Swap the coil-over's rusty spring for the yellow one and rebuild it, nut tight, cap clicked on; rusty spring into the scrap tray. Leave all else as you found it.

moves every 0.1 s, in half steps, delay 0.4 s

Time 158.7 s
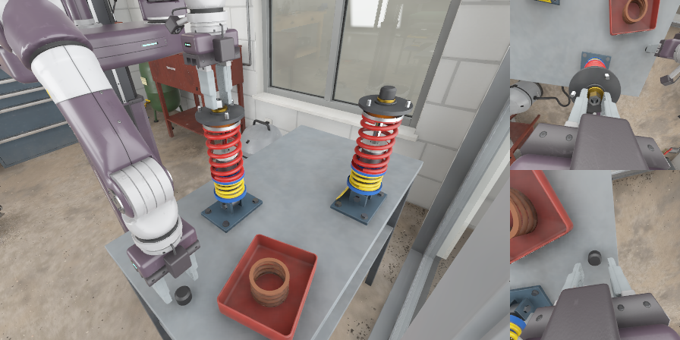C534 R460603314500600500433500426047e423496347 L478541377500600500440500420028e456432418

L498498501500390500500
L499498503500392500500
L499498503500392500500
L499498503500402500472
L498498501500462500500
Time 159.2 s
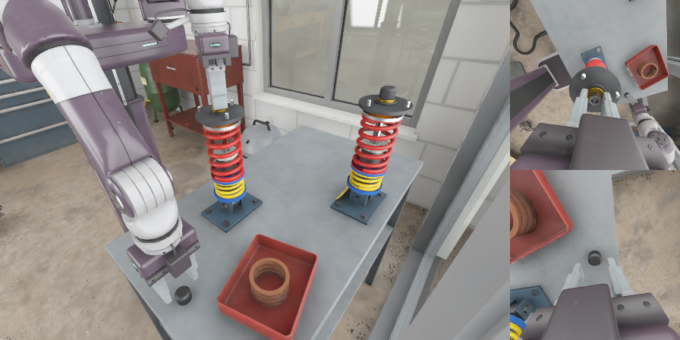C534 R460603314500600500433500426047e423496347 L478541377500600500548500413028e457432418

L499498503500528500500
L499498503499576498500
L498498501499600498500
L498498501500608500500
L497498502500608500500
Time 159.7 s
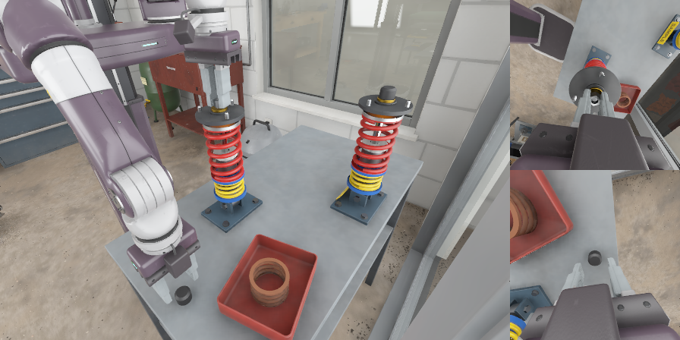C534 R460603314500600500433500426047e423496347 L478541377500600500587500451018e457432418

L498498504500608500500
L498498504500610500500
L498498504500610500500
L498498504500610500500
L498498504500608500500
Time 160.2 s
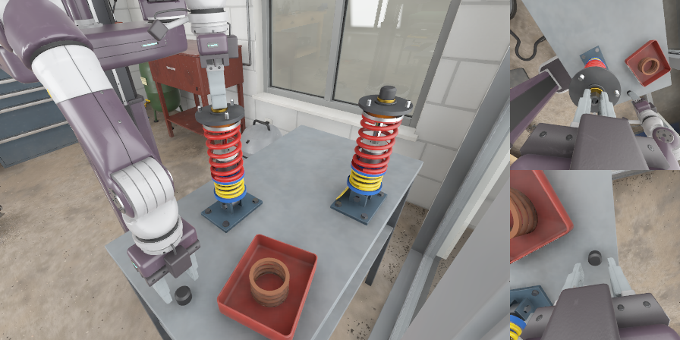C534 R460603314500600500433500426047e423496347 L478541377500600500511500401018e456432418

L498498504500608500500
L498498504500610500500
L498498504500610500500
L498498504498608501500
L498498504498610501500
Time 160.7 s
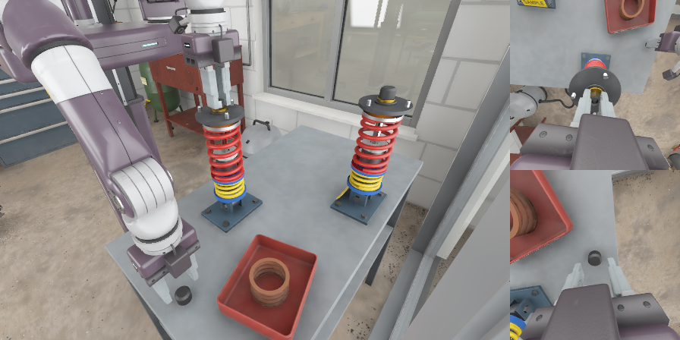C534 R460603314500600500433500426047e423496347 L478541376500600500420500440018e456432418

L499498503500610500500
L499498503500608500500
L499498503500608500500
L499498503500610500500
L499498503500610500500
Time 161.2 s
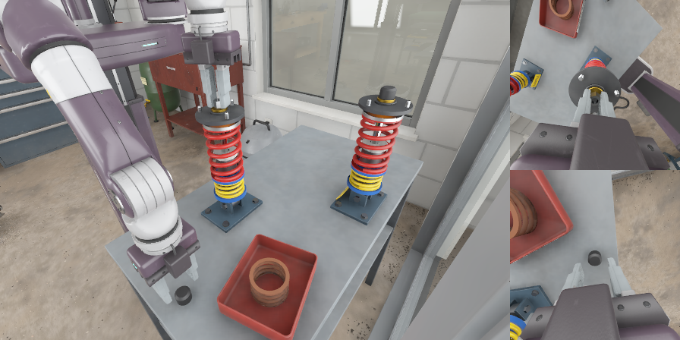C534 R460603314500600500433500426047e423496347 L478541376500600500408500540018e456432418

L499498503500610500500
L499498503500608500500
L499498503498608501500
L499498503498610501500
L499498503500602500500
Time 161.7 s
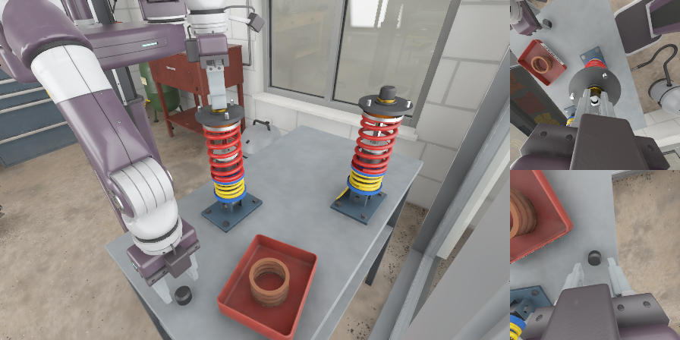C534 R460603314500600500433500426047e423496347 L478541377500600500488500599018e457432418

L499498503500562500500
L499498503498522501500
hold
hold
L499498503500474500510
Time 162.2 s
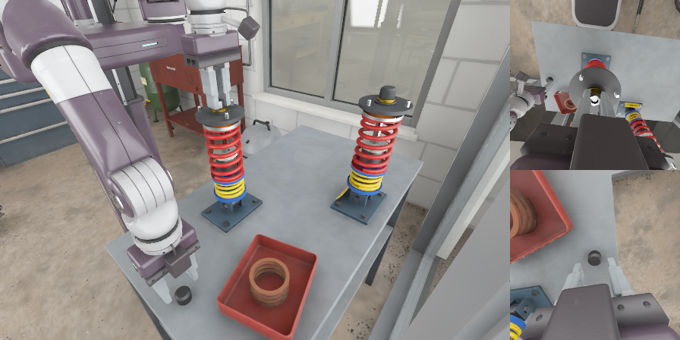C534 R460603314500600500433500426047e423496347 L478542377500600500575500566018e457432418

L499498503500446500500
L498498501500420500500
L498498501500400500500
L499498503500392500500
L499498503500390500500
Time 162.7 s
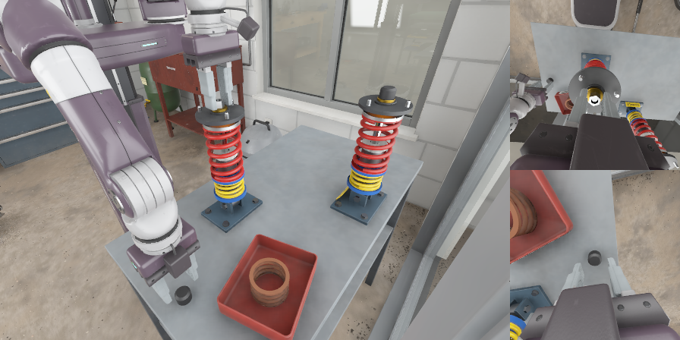C534 R460603314500600500433500426047e423496347 L478541377500600501569500573028e457432418

L499500503500392500500
L498500501500392500500
L498498501500390500500
L499498503500392500500
L499498503500392500500
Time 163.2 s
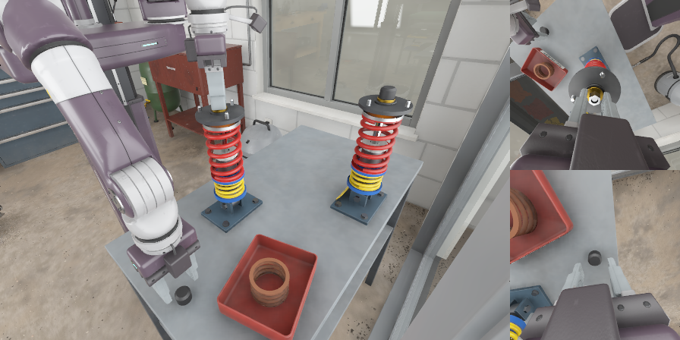C534 R460603314500600500433500426047e423496347 L478541377500600500480500598028e457432418

L499498503500392500500
L498498501500390500500
L498498501501390502500
L499498503501392502500
L499498503500392500500
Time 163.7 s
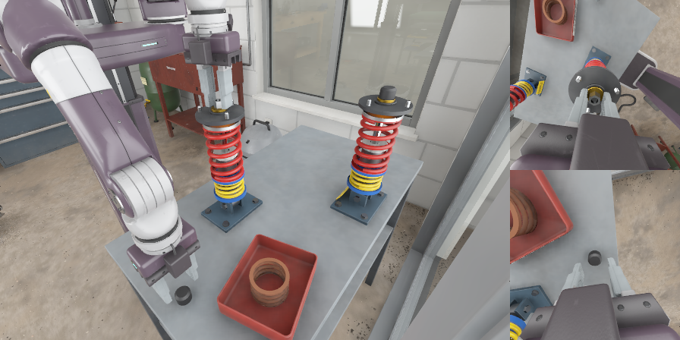C534 R460603314500600500433500426047e423496347 L478542377500600500405500532028e457432418

L499498503500390500500
L499498503500390500500
L498498501500390500500
L498500501500390500500
L499500503500390500500
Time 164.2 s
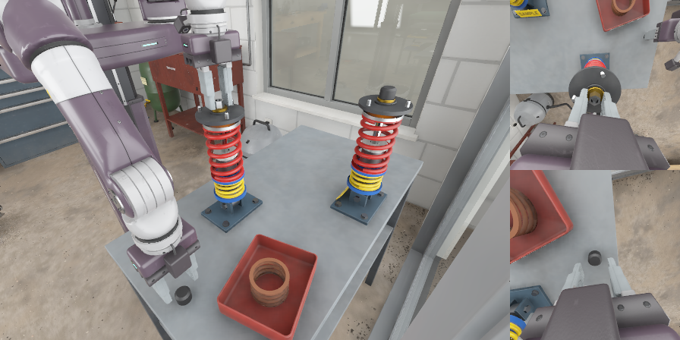C534 R460603314500600500433500426047e423496347 L478541377500600500425500434028e457432418

L499498503500390500500
L499498503500390500500
L498498501500392500500
L498498501500392500500
L499498503500404500472
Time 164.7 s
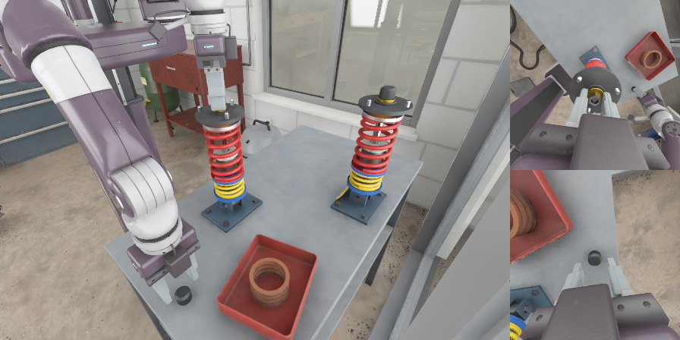C534 R460603314500600500433500426047e423496347 L478542377500600500519500402028e457432418

L499498503500462500500
L499498503500528500500
L499498503500572500500
L499498503498596501500
L499498503498604501500
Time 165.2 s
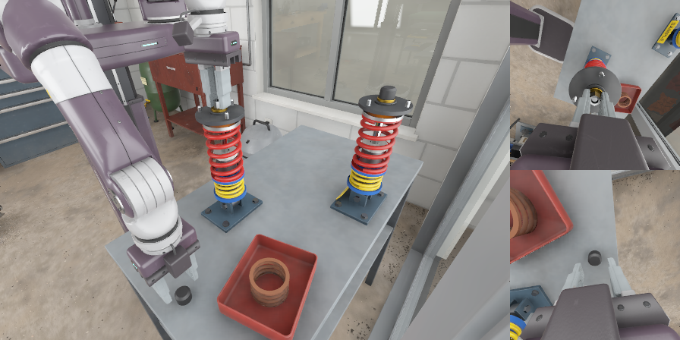C534 R460603314500600500433500426047e423496347 L478542377500600500590500457018e457432418

L499498503500604500500
L499498503500604500500
L499498503499602498500
L499498503499602498500
L499498503500602500500
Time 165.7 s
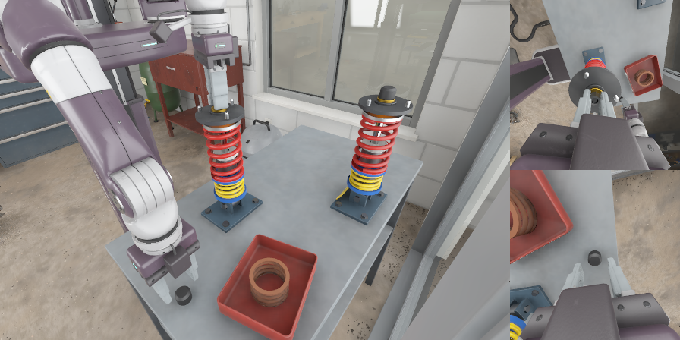C534 R460603314500600500433500426047e423496347 L478542377500600500534500406018e457432418

L499498503500604500500
L499498503500604500500
L499498503500604500500
L499498503498602501500
L499498503498602501500
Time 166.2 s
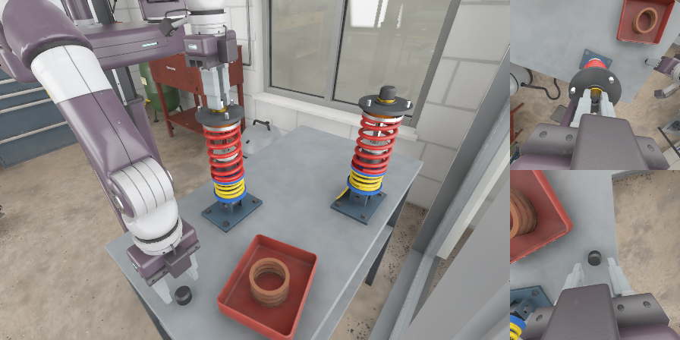C534 R460603314500600500433500426047e423496347 L478542377500600500442500419018e457432418

L499498503500602500500
L499498503500602500500
L499498503498596501500
L499498503498558501500
L499498503500520500500
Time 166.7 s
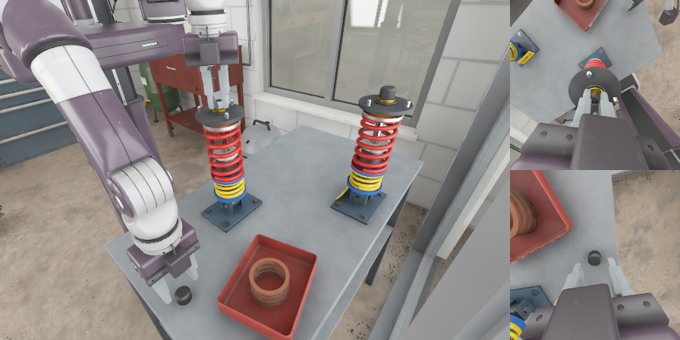C534 R459603314500600500433500426047e423496347 L478542377500600500400500504018e457432418

hold
hold
R499516503 L499498503500526500500
R498536504 L499498503500554500500
R498538504 L499498503500578500500
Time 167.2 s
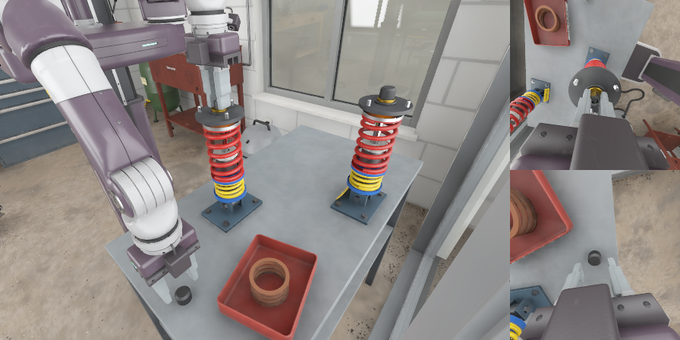C534 R460603314500600500433500426047e423496347 L478542377500600500417500556018e457432418

R499528503 L499498503500594500500
R499514503 L499498503499602498500
R499504503 L499498503497600499500
L497498502498564501500
L498498504500524500500
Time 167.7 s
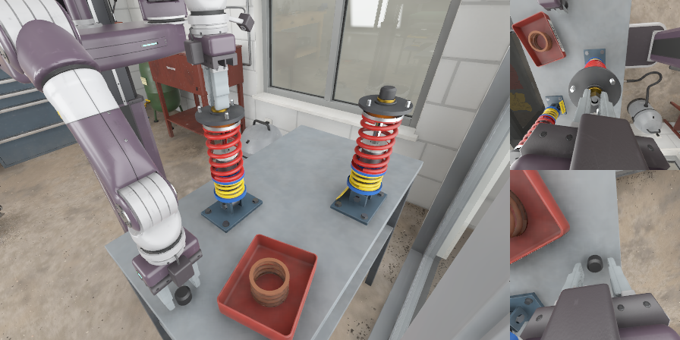C534 R459610314499600501433500426047e423503348 L478542377500600501450499586018e457432418

hold
hold
R499496503500500500460 L499498503500502500512
R499496503500500500460
R499498503499500498460
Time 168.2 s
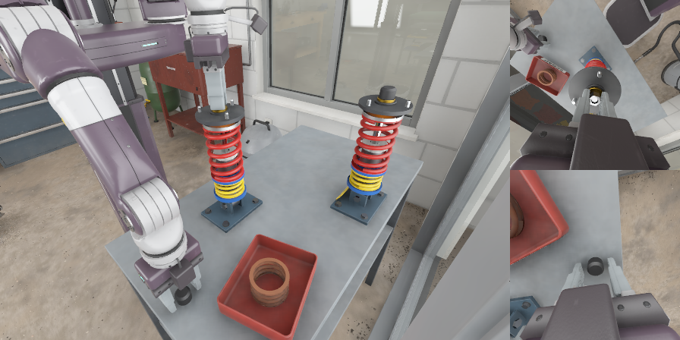C534 R460611315500600500433500426047e423505348 L478542377500600500503500600020e457432418

R498498501499500498490
R498484501500500500490 L498488501500498500500
R498460504500500500490 L499468503500496500500
R500432507500498500500 L499454510500488500500
R502406511 L502452520500474500500
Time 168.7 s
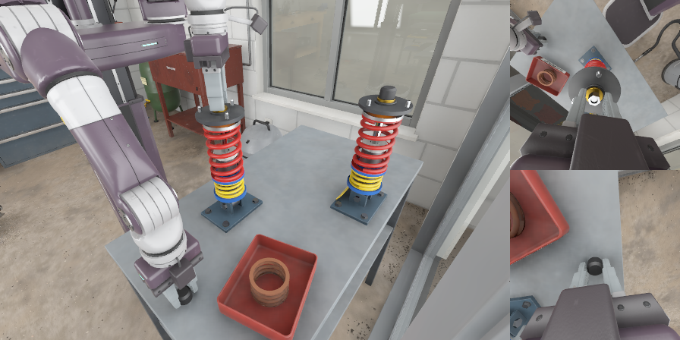C534 R460611315500600500433500426029e423505348 L478542377500600500504500600032e457432418

R503394517501496502500 L504460530500466500540
R505392525501494502500 L505468536500464500540
R509394532501494502500 L506476543501464502540
R510398538501492502500 L507484544501466502521
R512400544501490502500 L507488544500466500500
